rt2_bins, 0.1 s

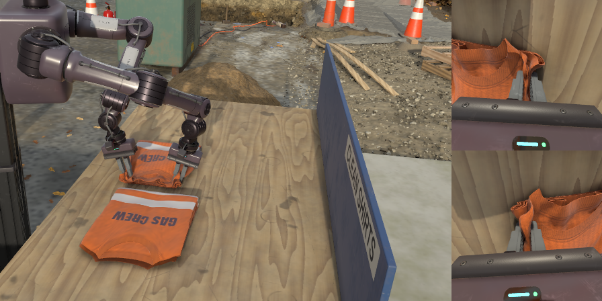R 476 -75 17, -24 9 -97, -91 33 25, 11. L 304 -13 18, 25 -10 -96, -91 33 -27, 11. Base. Camera 239 -1606 867, 23 87 -43, 97 -23 5

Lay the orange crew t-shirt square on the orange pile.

0 127 128 128 128 129 128 242 128 128 128 129 128 129 242 128 128 128
